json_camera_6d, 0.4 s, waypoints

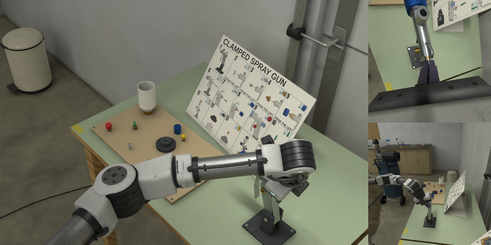R 239 161 1126, 7 40 91, 71 -67 24, 3. Base. Camera 1030, -1 -76 -65
{"arm": {"position": [0.239, 0.161, 1.126], "rotation": [-0.705, -0.630, 0.326, 0.706, -0.667, 0.240], "gripper": 0.003}, "base": [0.000, 0.000, 0.000]}

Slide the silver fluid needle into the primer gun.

{"arm": {"position": [0.238, 0.160, 1.127], "rotation": [-0.705, -0.630, 0.326, 0.706, -0.667, 0.240], "gripper": 0.019}, "base": [0.000, 0.000, 0.000]}
